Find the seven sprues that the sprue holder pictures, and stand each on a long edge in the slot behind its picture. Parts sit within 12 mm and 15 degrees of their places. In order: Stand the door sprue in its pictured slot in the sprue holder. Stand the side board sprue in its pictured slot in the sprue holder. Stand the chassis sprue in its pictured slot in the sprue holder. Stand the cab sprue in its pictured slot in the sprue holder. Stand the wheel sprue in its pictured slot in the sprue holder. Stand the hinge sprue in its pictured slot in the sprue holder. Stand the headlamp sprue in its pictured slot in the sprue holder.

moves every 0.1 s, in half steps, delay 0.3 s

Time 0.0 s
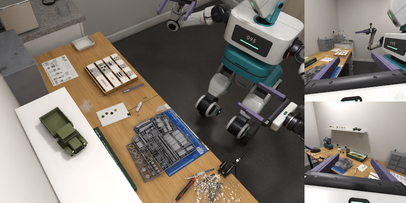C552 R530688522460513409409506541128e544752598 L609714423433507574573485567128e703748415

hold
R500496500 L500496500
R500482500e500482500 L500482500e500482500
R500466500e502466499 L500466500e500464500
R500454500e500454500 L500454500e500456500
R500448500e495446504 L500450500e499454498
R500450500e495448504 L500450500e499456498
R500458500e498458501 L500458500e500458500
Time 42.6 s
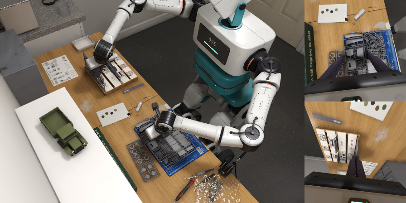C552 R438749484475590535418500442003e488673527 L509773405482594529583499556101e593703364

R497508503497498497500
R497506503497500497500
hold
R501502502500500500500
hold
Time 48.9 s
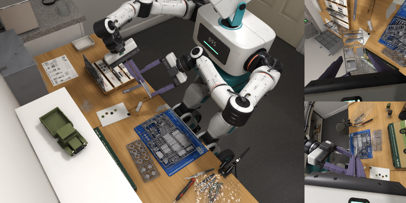C552 R496706431549585482416541463003e494668509 L500721442419559494553568449103e577676374

R467532535508494512500 L526502466513490490500
R456540553513492518500 L517524440522484481500
R449548567518488525500 L501548420530476473500e559522460
R445552577519486529500 L493562407533472470500e560530462
R443554583520486530500 L493564402534472467500
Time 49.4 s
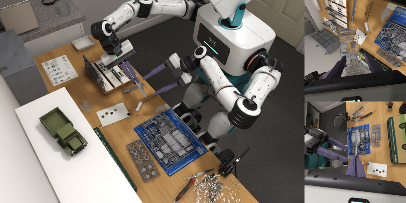C552 R490712436544589488415537462003e494668509 L505721436424564494560567457073e581676371

R439556584521486532500 L494564400535472466500
R439556584523484531500 L494564400538470467500
R439552584522484530500 L494564400536470468500
R439552584520486530500 L495562401535470466500
R440552582520486530500e495496542 L494560404535470466500
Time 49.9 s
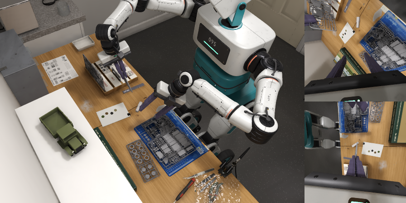C552 R474727458518598509413520456003e491667520 L503738410447585501585553497073e596684362

R443550578520486530500 L494560404534470469500
R447548572519488529500 L495558410532472473500
R454548563517490523500 L494556419528476474500
R467546543512492517500 L494556439520480480500
R481544526507494510500 L496556458513486485500
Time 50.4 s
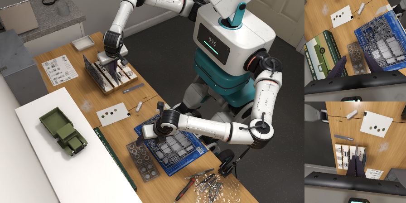C552 R458741480487595529416505446003e489667531 L502755384473594522592519535073e596692362

R492534512 L498544477506492493500
R497524503501500502500 L498528490
R500512500 L498512495498498501500
R500504500 L499506498
hold
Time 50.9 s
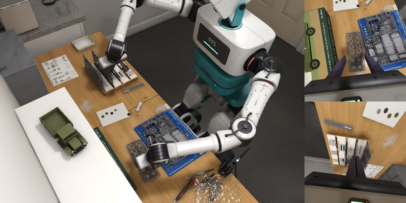C552 R451752489475590535419500442003e487671536 L501768372482593533588500548073e586700368

hold
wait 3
R500504500502500499500 L500504500
R498508501 L500510500
R498512501 L500514500
R500514500 L500516500
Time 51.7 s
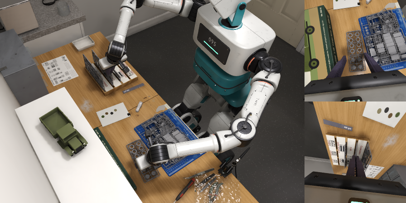C552 R451753489475590535419500442003e487672535 L501769372482593533588500548073e586700368

R500518500 L500520500
R502520499 L500524500499500498500
R503514497 L500520500
R504506494 L500514500
R501506497497500497500 L500510500
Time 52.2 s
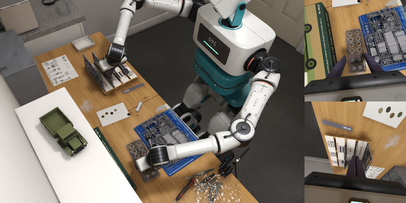C552 R451757489475590536419500442003e487674534 L501773372482593533588500548073e585702368

R499510503490500493500 L500510500
R499512503490500493500 L500510500
R499510503493500494500 L500508500500500500484
R499506503 L500506500
R499504503497500497500
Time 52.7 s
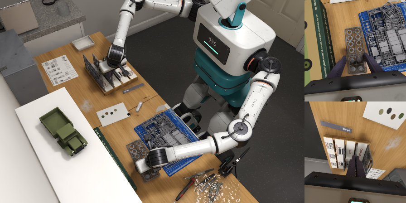C552 R451760489477591533419501442003e486675536 L501777372483593532588499548073e584704369

hold
hold
hold
L500500500500500500493
L500500500500500500504
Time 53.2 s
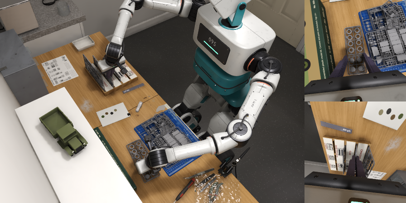C552 R451761490479593530419501442003e486676538 L501779372483593532588499548062e584704369

hold
hold
R498502501500500500521
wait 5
R500494500 L500494500
R500486500 L500486500
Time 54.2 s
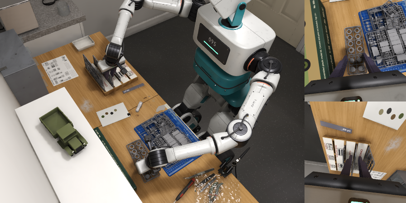C552 R451761490479593530419501442024e486676538 L501779372483593532588499548062e584704369

R503472497 L499468503
R507460490498502496500 L499448507499502503500
R513452481496506491500 L498440521493510510500
R522450466492510486500 L496448546484520518500
R534452449490516478500 L496456568478526525500
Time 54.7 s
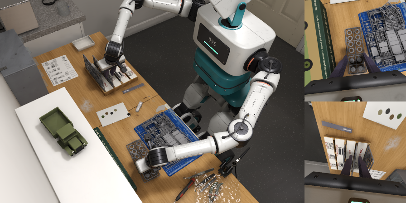C552 R451758490480593530419501442024e486675539 L501775372483593532588499548062e585703369

R544454432488520473500 L495460581476530530500
R552454420484522470500e507494447 L494462588473534532500e533478485
R554454416483524466500 L493462591473536532500
R554452416483524466500 L494460593473536532500
R552454415483524466500 L495462590473536532500
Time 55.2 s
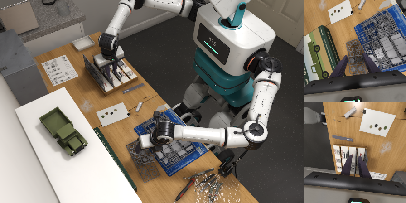C552 R458745478498597523413510451024e487672532 L500761385470593521593523529062e595697363

R552452415483524466500 L493462591473536532500
R552452415483522466500 L494460593474534534500
R550458421484520470500 L492460589475532531500
R546468427486520473500 L494462584476532529500
R541482435488516479500 L495468572478528525500
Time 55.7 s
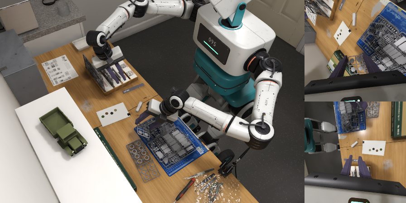C552 R473732455533594504411532468024e490673516 L498751410447584511583554488062e597693362

R535494447491512484500 L496474559483522521500
R528504461495508489500 L497482541488516517500e481494511
R518508477 L499490527492510510500
R512508488 L499494513
R505504496 L498496505499502503500
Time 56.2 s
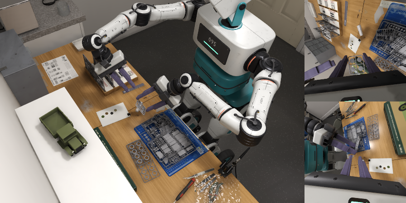C552 R485725436553584486416549477024e493677506 L497741431430570511560567455062e590692365

hold
hold
hold
hold
R505508496
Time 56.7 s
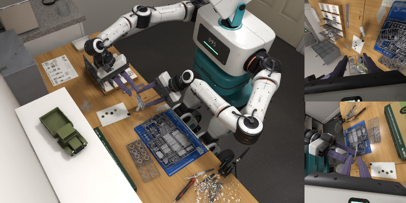C552 R488726433554583485417551478024e494678504 L496740435426567512554568450062e588691366

R511514491
R516520486500502500500
R519524483
R515522484
R512516488500500500476
R506508495
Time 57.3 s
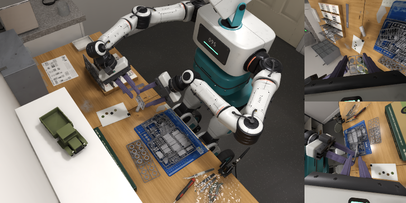C552 R490729431554583485417551479024e493680505 L496740435426567512554568450062e588692366

hold
R500500500
hold
hold
L500500500500500500514
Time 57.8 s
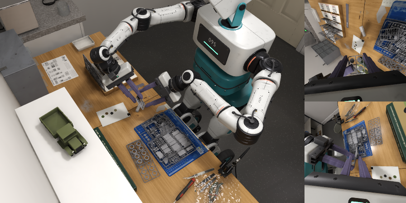C552 R493732428554583484416551479024e493681504 L496740435426567511554568450062e588691366

hold
hold
hold
R498502501 L502500499
R493506503501500502500 L508494499
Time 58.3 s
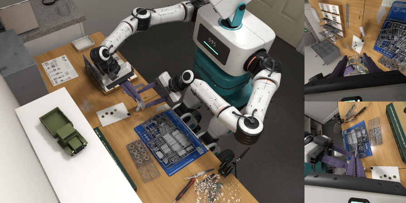C552 R493732428554583484416551479003e493681504 L496740435427567512554568450072e589691365

R484514509502498504500 L514488498499498498483
R475518533505494506500e495496513 L522488495502496495500
R470522560508492512500e482488539 L528492489507492490500
R465522588511488519500e475480566 L533500485511484486500
R462522609514484522500 L532510483515480480500
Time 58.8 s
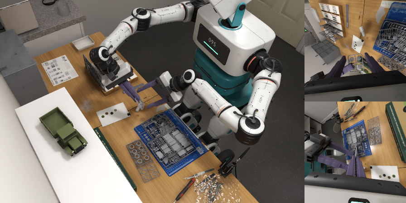C552 R491734429553583485416550479003e493682504 L498738435427567511554567450076e589691365

R459520617516482526500 L529520481517476475500
R458522620518480525500 L528528479520472471500
R458522622518480525500 L528532479522470470500
R458522622518482525500 L530534478524470470500
R458522620519482527500e501480576 L530534480524470470500
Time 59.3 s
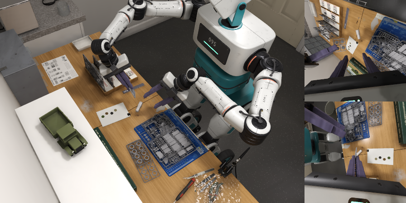C552 R481740454538592500411537473003e488677522 L506740431436577509571562467059e593688364

R457520618519482527500e505482574 L530532480522468470500
R457518618518480525500e509490577 L530532480521468469500
R458520620518482525500e512498580 L529530481524470470500
R458520620518482525500e516500580 L529530481522470470500
R456518616516482526500e520504579 L529530482520472471500
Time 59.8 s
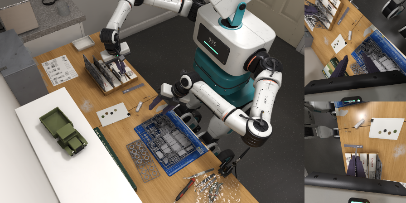C552 R470746487512597520410519461003e487673544 L514748425458590512591542503059e594691363

R457516614516482526500e524508577 L526532484519474474500
R462518605517484523500 L522536486518478477500
R470530579513488518500 L517538490514482483500
R479540551508492512500 L512538492509486487500
R490536526504496505500 L506532495
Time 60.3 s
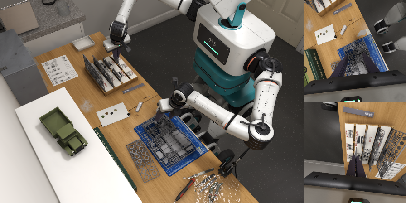C552 R458751519484593534415505447003e492673566 L522757420479595522593513534059e597694362

R497526508 L504524498501498497500
R500514500 L500512500
R500506500 L500506500
L500502500
hold
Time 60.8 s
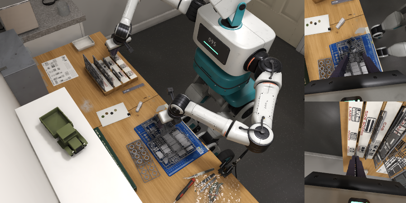C552 R453759532473588539419501442003e495678574 L525766418487595528590500544059e599699362

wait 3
R500504500501500502500 L498506501
R498508501 L498512501
R498512501 L497518499502498499500
R500514500 L497518499
R500514500 L497518499
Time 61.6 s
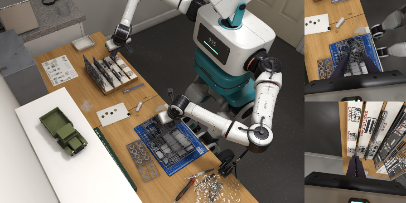C552 R453761532473588539418500442003e494678574 L525767418487595528590500544059e599699362

R500512500 L497518499
R503508497 L497518499501500502500
R506504493 L498514501
R503506497494500496500 L499512498
R499510503488500492500 L498510501500500500485
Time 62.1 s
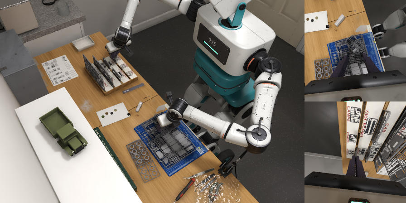C552 R453764532472588539419500442003e494679573 L524772418487595528589499545059e598702362

R497512503485500491500
R497510503488500492500 L500502500
hold
hold
hold
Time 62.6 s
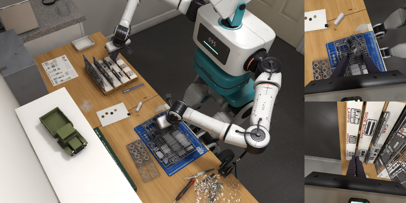C552 R453766532476591533419500442003e495681576 L524775418486595529589499545059e598703362

hold
L500500500500500500493
L500500500500500500504
hold
hold
R498502501500500500521
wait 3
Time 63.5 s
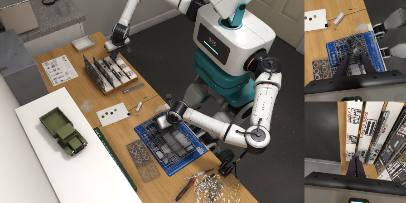C552 R453767532478593531418500442003e496681578 L524775418486595529589499545048e598703362

hold
hold
R500492500 L500496500
R500482500 L500488500
R505464496499502498500 L498474501
R509446487498506495500 L497458503501498502500
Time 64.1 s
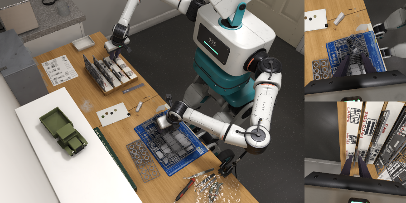C552 R453767533478593531418500442024e496681578 L524775418486595529589499545048e598703362

R520442467492516488500e494472481 L490450511505498506500e506480495
R537454437486530480500 L480448524509498516500e511486495
R551464413483540472500 L468450536512496527500e517494494
R558466404482544469500 L459452545516494535500
R559462401479546468500 L451452553519494537500
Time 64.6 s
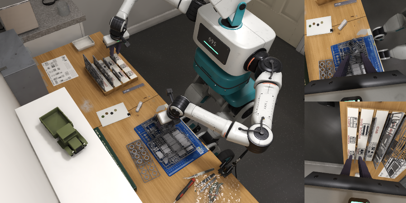C552 R456755527486595528414502450024e496677577 L522765420482593531589502546048e599700362

R558462399479546468500 L449452558521494541500
R558462399479546468500 L451454557522492543500
R557460398479548468500e492498473 L452454554521492541500
R554460397477548469500e495498480 L455456551518494540500
R552458397477546469500 L460460547516496536500
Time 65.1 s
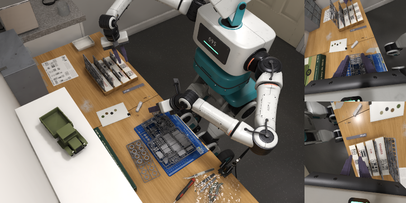C552 R472745500523597508404524487024e491674563 L510752434451576542581523553048e603702361

R551458398479544468500 L468466541516496530500
R548460402480544470500 L475470531513496523500
R543474410482538475500 L481480522507496516500
R537492422485528481500 L489486514506498513500
R529506439490518487500e495510489 L494494507
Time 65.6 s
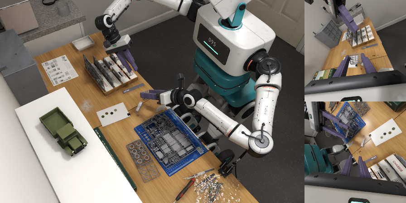C552 R486733472547584474417552520024e489675557 L499741446428549549568538562048e604712362

R517512459e496504486
R509512481e497502488 L498500501
Re498504496 L500500500500500500500
R499502498 L500500500
hold
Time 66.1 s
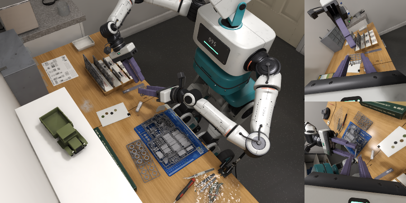C552 R494733456551575458429564529024e487678554 L497738449424541550565541564048e604717364

R500500500
R501504497
R503508492
R508516483499500498500
R511522475
R511522475
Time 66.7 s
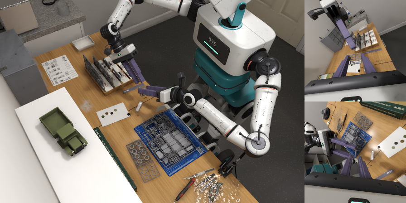C552 R494733455551575458429564529024e487678553 L497738449424541550565541564048e604717364

R506518480
R503512488500500500476
R502506495
hold
hold
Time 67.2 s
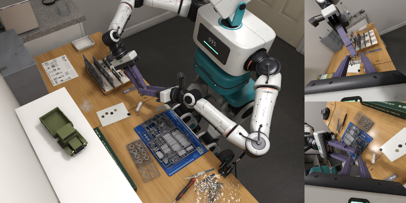C552 R496739449551575458430565529024e486681549 L497738449424541550565541564048e604717364

hold
hold
L500500500500500500514
hold
hold
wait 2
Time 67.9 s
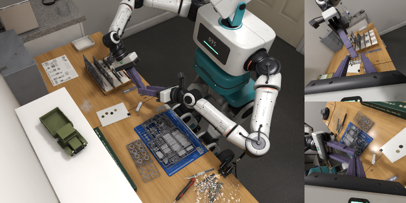C552 R497739449551575457430565529003e486681548 L497738449424541550565541564048e604717364

hold
R496500502 L505498496
R490504507 L512494492
R485508516503496503500 L521490484502494499517e521490493
R483512525505490506500 L529490476505486496500
R482514537509484509500 L527496477508476490500
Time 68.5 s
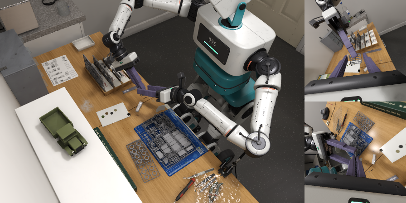C552 R496739449551575457430565529003e486681548 L497738449424541550565541564062e604717364

R479516547511480515500e501482493 L516510482511466482500
R476518555515474518500 L508518483512458479500
R475518562518470520500 L504520480515452480500
R473518567519468522500 L506520480517448479500
R470518570520466524500 L509522481516448477500e447534537
